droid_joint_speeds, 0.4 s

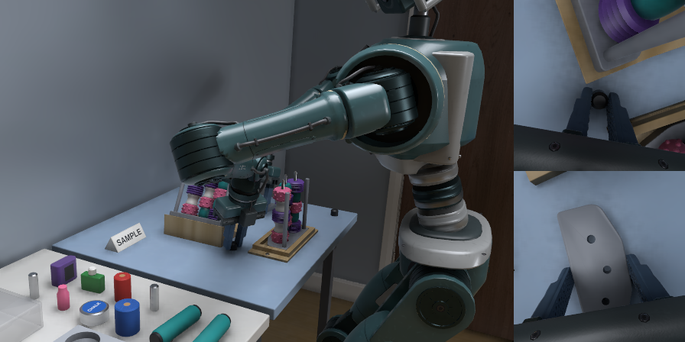R joints 80 49 -110 104 -98 51 -22, 427 -172 17, 5 26 -96, 98 -20 -1, 65. L joints 72 35 -106 117 -130 65 57, 377 75 18, 22 -15 -96, -58 -82 0, 20. Torso joints 381. Base. Camera -58 1092 510, 34 -90 -28, -93 -36 4

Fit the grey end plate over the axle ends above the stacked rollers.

[0.24, 0.17, 0.08, 0.62, -0.08, 0.30, 0.38, 0.54, 0.17, 0.21, 0.10, 0.26, 0.20, 0.13, -0.07, 0.92, 0.000, 0.000, 0.000, 0.000]
